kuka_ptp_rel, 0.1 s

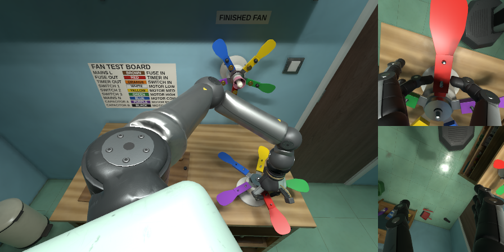R joints -39 143 49 102 -77 37 54, 522 -271 453, 0 0 -100, 0 100 0, 126, tips 0 -75 145, 23 74 147, 0 74 147, -23 74 147. L joints 80 44 -104 96 -63 -5 125, 514 210 103, 1 -13 -99, -96 26 -4, 29, tips 0 26 129, 23 -78 145, 0 -21 130, -23 -81 144. Torso joints 871. Base. Head 64 42. Camera 93 75 784, 32 66 -67, 90 -44 0

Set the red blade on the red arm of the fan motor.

L: PTP_REL {A1 1.16, A2 0.25, A3 -0.16, A4 0.82, A5 -0.64, A6 0.63, A7 0.46}
L: GRIP(44.6)
L: SET_thumb({thumb_x 0.0, thumb_y 0.9, thumb_z -0.1})
L: SET_index({index_x 0.0, index_y -5.7, index_z -3.3})
L: SET_middle({middle_x 0.0, middle_y -1.1, middle_z 0.3})
L: SET_ring({ring_x 0.0, ring_y -6.4, ring_z -4.3})
